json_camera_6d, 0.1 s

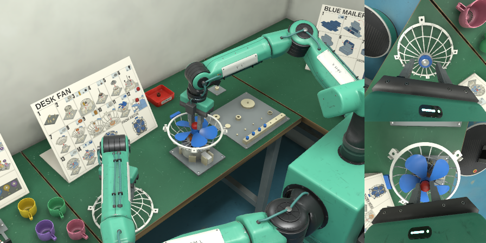R 47 10 1554, -2 75 66, 80 40 -44, 24. L -193 230 1391, -1 75 66, -95 -21 23, 58. Base. Camera 1168, 1 -76 -65
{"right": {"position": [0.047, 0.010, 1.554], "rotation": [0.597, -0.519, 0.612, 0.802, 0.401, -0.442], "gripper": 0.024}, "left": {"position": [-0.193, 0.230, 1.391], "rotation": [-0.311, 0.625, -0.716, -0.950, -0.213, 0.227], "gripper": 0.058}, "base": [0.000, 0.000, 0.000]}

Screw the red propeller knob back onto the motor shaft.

{"right": {"position": [0.047, 0.011, 1.554], "rotation": [0.409, -0.599, 0.688, 0.913, 0.275, -0.303], "gripper": 0.034}, "left": {"position": [-0.193, 0.230, 1.391], "rotation": [-0.311, 0.625, -0.716, -0.950, -0.213, 0.227], "gripper": 0.058}, "base": [0.000, 0.000, 0.000]}
